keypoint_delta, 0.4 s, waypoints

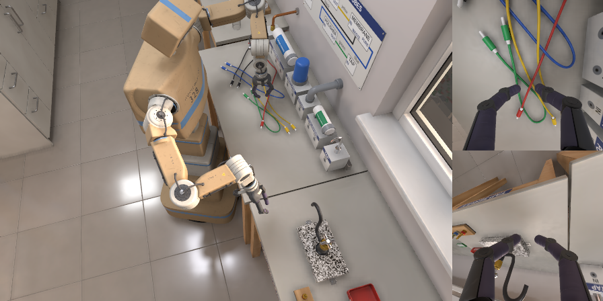R 89 1217 473, 41 88 -22, 12 19 97, 23, tips 0 -20 146, 0 20 147. L 114 1240 1091, 8 100 -1, 99 -8 12, 24, tips 0 20 146, 0 -20 147. Base. Camera 1328, -5 85 52, 100 6 0

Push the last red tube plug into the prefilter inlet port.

R500500500500499495501501504i500500500 L510532409475502471485497501t500500500i500500500 B500500500
